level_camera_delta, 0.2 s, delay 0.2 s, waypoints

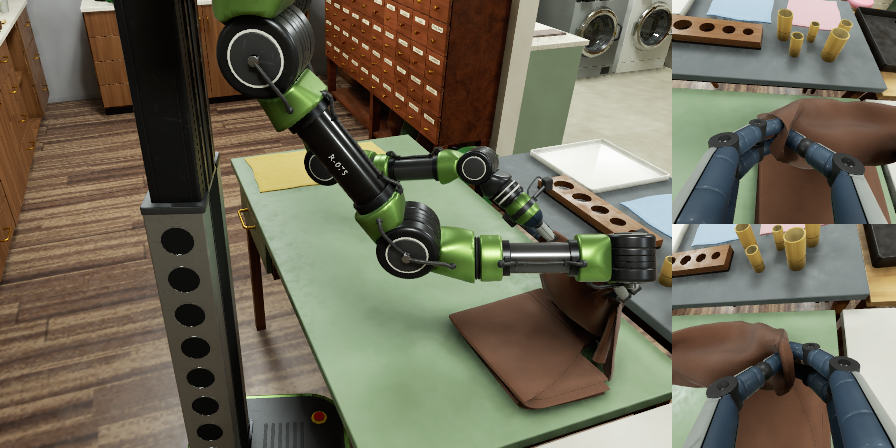R 539 678 877, 50 79 36, 45 12 -89, 0, tips 0 -6 143, 12 9 146, -12 8 145. L 466 677 1052, 67 73 16, 27 -4 -96, 0, tips 0 7 142, 12 -8 145, -12 -9 145. Base. Camera 1687, 0 52 85, 100 0 0

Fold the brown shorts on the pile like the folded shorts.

R469528489499500503500t500506498i500493497m500495498 L469528489501500498500t500486493i500511495m500512495 B500499500
